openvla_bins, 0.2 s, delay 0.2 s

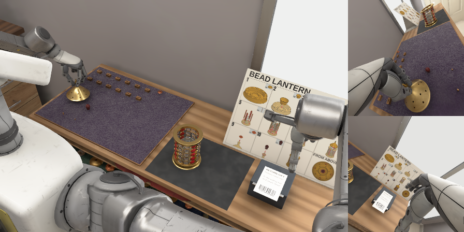R 307 86 838, -2 75 66, 50 -57 65, 104, tips 9 -10 133, 25 112 135, 6 113 135, -11 113 131. L -419 -142 1428, -2 75 66, -100 4 -7, 4, tips 17 -39 134, 26 -56 135, 6 -62 135, -11 -44 64. Base. Camera 939, 2 -75 -67

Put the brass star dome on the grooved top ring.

128 128 128 128 128 128 255 128 128 128 128 128 128 128 128 128 128 128 128 160 135 101 128 128 128 0 127 126 128 128 128 128 128 129 127 128 127 127 128 128 128
